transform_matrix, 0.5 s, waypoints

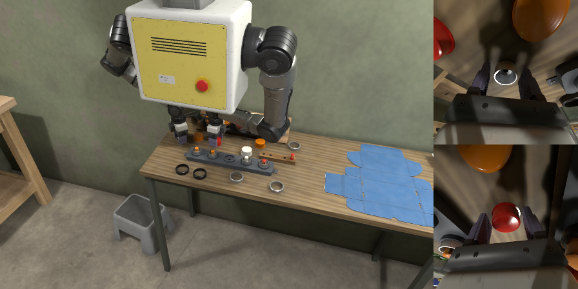R 335 50 22, 0 0 -100, 100 -9 0, 61. L 293 223 23, 0 0 -100, -71 -70 0, 55. Base. Camera -797 -351 914, 75 26 -61, 32 -95 -1
right matrix: 0.086 0.996 0.002 0.335 0.996 -0.086 0.002 0.050 0.003 0.002 -1.000 0.022; gripper: 0.061
left matrix: 0.704 -0.710 -0.004 0.293 -0.710 -0.704 -0.003 0.223 0.000 0.005 -1.000 0.023; gripper: 0.055
base: 0.000 0.000 0.000

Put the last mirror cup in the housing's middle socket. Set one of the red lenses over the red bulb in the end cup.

right matrix: 0.087 0.996 0.002 0.335 0.996 -0.087 0.002 0.050 0.002 0.002 -1.000 0.024; gripper: 0.043
left matrix: 0.704 -0.710 -0.004 0.293 -0.710 -0.704 -0.003 0.222 -0.001 0.004 -1.000 0.025; gripper: 0.034
